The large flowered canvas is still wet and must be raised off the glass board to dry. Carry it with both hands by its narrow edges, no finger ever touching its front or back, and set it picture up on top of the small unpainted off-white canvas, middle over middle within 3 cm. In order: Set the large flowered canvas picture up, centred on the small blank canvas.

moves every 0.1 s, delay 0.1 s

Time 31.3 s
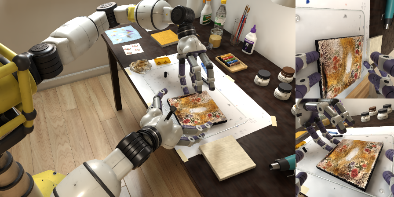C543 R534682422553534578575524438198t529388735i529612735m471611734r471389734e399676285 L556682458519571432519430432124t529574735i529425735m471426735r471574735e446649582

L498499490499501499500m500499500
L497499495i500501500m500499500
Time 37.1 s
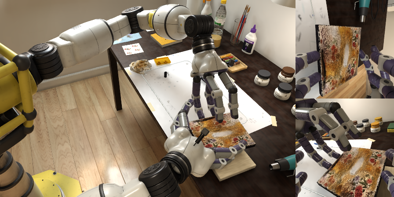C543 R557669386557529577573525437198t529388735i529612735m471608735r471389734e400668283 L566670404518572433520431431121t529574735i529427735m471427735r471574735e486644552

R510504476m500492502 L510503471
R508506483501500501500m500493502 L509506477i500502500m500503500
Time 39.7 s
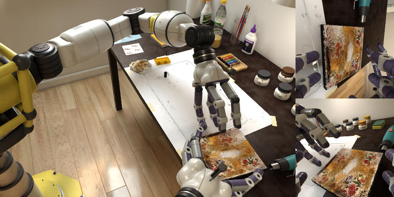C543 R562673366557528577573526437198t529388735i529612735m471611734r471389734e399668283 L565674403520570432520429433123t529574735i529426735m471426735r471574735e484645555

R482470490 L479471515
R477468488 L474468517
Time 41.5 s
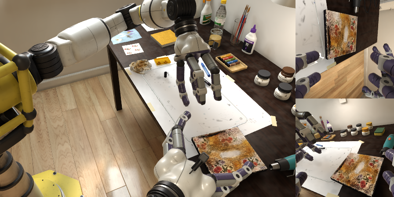C543 R547653359557528577573526437198t529388735i529612735m471612734r471389734e390663262 L548654414520571432520429432123t529574735i529426735m471426735r471574735e475643563

hold
hold
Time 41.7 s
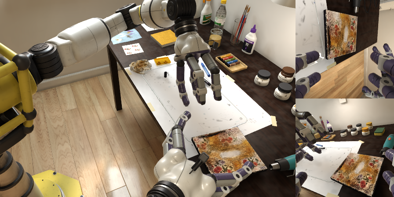C543 R547653359557528577573526437198t529388735i529612735m471612734r471389734e390663262 L548654414520571432520429432123t529574735i529426735m471426735r471574735e475643563

done
